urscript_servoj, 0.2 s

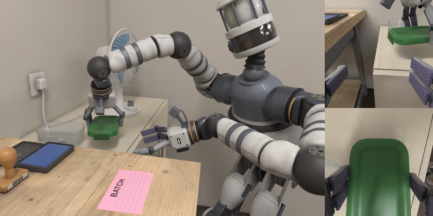R joints 156 -15 -18 65 1 -79 115, 496 -273 71, -20 -37 -91, -88 48 0, 97. L joints 108 30 89 128 15 60 78, 465 -70 66, 71 -62 -34, -65 -76 0, 104. Torso joints 360. Camera 792 513 387, -54 -79 -29, -83 55 4
servoj([2.7168, -0.2538, -0.3090, 1.1318, 0.0088, -1.3858, 2.0105]) # right
rq_move(49) # right
servoj([1.8775, 0.5235, 1.5450, 2.2421, 0.2567, 1.0436, 1.3601]) # left
rq_move(34) # left
set_torso([0.360])

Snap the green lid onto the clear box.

servoj([2.7366, -0.2283, -0.2880, 1.0862, -0.0641, -1.3614, 1.8185]) # right
rq_move(69) # right
servoj([1.8777, 0.5236, 1.5451, 2.2420, 0.2575, 1.0436, 1.3599]) # left
